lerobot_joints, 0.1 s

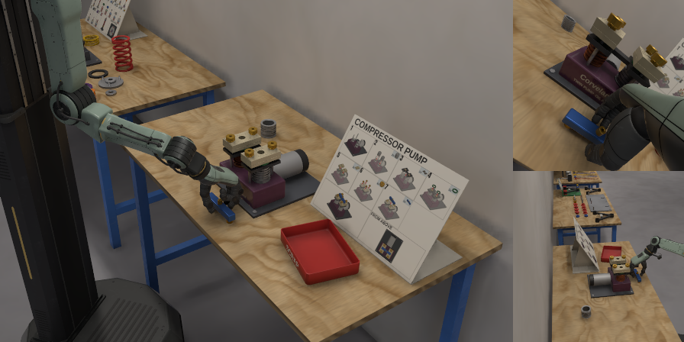R joints 6 -9 92 34 -66 -67, 451 73 32, 0 0 -100, 62 78 0, 38, tips 19 28 148, 31 85 150, 8 85 150, -14 49 72. Torso joints 829. Base. Camera 1029 -1315 1103, -27 80 -54, 95 31 -1
{"j1.pos": 6.5, "j2.pos": -8.6, "j3.pos": 92.3, "j4.pos": 33.9, "j5.pos": -66.1, "j6.pos": -67.1, "grip.pos": 33, "thumb_x.pos": 19.5, "thumb_y.pos": 27.6, "thumb_z.pos": 148.0, "index_x.pos": 30.8, "index_y.pos": 84.6, "index_z.pos": 149.8, "middle_x.pos": 8.0, "middle_y.pos": 84.9, "middle_z.pos": 149.7, "ring_x.pos": -13.7, "ring_y.pos": 49.4, "ring_z.pos": 72.2, "t1.pos": 828.9, "forward.pos": 0.0, "left.pos": 0.0, "turn_left.pos": 0.0}

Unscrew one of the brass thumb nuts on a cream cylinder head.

{"j1.pos": 6.5, "j2.pos": -8.6, "j3.pos": 92.4, "j4.pos": 33.9, "j5.pos": -66.2, "j6.pos": -67.1, "grip.pos": 37, "thumb_x.pos": 19.5, "thumb_y.pos": 25.5, "thumb_z.pos": 148.5, "index_x.pos": 30.7, "index_y.pos": 86.3, "index_z.pos": 149.8, "middle_x.pos": 8.0, "middle_y.pos": 85.7, "middle_z.pos": 149.7, "ring_x.pos": -13.7, "ring_y.pos": 48.0, "ring_z.pos": 78.2, "t1.pos": 828.9, "forward.pos": 0.2, "left.pos": 0.0, "turn_left.pos": 0.0}
